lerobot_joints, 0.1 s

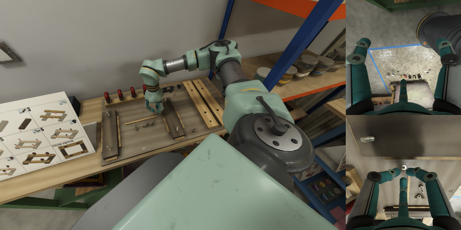R joints 85 52 -101 103 -123 91 79, 482 -293 59, 0 0 -100, -58 81 0, 16, tips 0 -16 146, 14 8 146, -14 8 147. L joints -10 121 12 122 -89 89 -82, 347 396 282, 0 0 -100, 0 -100 0, 142, tips 0 82 147, 71 -41 147, -71 -41 147. Torso joints 429. Base. Head -42 52. Camera 80 -50 597, 45 -42 -79, -68 -74 0
{"right_j1.pos": 85.0, "right_j2.pos": 52.0, "right_j3.pos": -100.9, "right_j4.pos": 102.6, "right_j5.pos": -123.4, "right_j6.pos": 90.6, "right_j7.pos": 79.2, "right_grip.pos": 11, "right_thumb_x.pos": 0.0, "right_thumb_y.pos": -16.2, "right_thumb_z.pos": 146.2, "right_index_x.pos": 13.7, "right_index_y.pos": 7.9, "right_index_z.pos": 146.4, "right_middle_x.pos": -14.3, "right_middle_y.pos": 8.2, "right_middle_z.pos": 146.8, "left_j1.pos": -10.0, "left_j2.pos": 121.3, "left_j3.pos": 11.8, "left_j4.pos": 121.8, "left_j5.pos": -89.1, "left_j6.pos": 88.6, "left_j7.pos": -81.9, "left_grip.pos": 100, "left_thumb_x.pos": 0.0, "left_thumb_y.pos": 82.0, "left_thumb_z.pos": 146.6, "left_index_x.pos": 71.1, "left_index_y.pos": -41.1, "left_index_z.pos": 146.5, "left_middle_x.pos": -71.1, "left_middle_y.pos": -41.0, "left_middle_z.pos": 146.5, "t1.pos": 429.1, "forward.pos": 0.0, "left.pos": 0.0, "turn_left.pos": 0.0, "pan.pos": -42.5, "tilt.pos": 52.0}

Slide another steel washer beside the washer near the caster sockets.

{"right_j1.pos": 81.5, "right_j2.pos": 51.3, "right_j3.pos": -101.0, "right_j4.pos": 101.0, "right_j5.pos": -124.7, "right_j6.pos": 87.5, "right_j7.pos": 80.3, "right_grip.pos": 12, "right_thumb_x.pos": 0.0, "right_thumb_y.pos": -15.8, "right_thumb_z.pos": 146.5, "right_index_x.pos": 13.4, "right_index_y.pos": 7.7, "right_index_z.pos": 146.7, "right_middle_x.pos": -14.0, "right_middle_y.pos": 8.2, "right_middle_z.pos": 146.7, "left_j1.pos": -10.0, "left_j2.pos": 121.3, "left_j3.pos": 11.8, "left_j4.pos": 121.7, "left_j5.pos": -89.1, "left_j6.pos": 88.6, "left_j7.pos": -81.9, "left_grip.pos": 100, "left_thumb_x.pos": 0.0, "left_thumb_y.pos": 82.0, "left_thumb_z.pos": 146.6, "left_index_x.pos": 71.1, "left_index_y.pos": -41.1, "left_index_z.pos": 146.5, "left_middle_x.pos": -71.1, "left_middle_y.pos": -41.0, "left_middle_z.pos": 146.5, "t1.pos": 429.1, "forward.pos": 0.1, "left.pos": 0.2, "turn_left.pos": 0.0, "pan.pos": -42.4, "tilt.pos": 52.0}
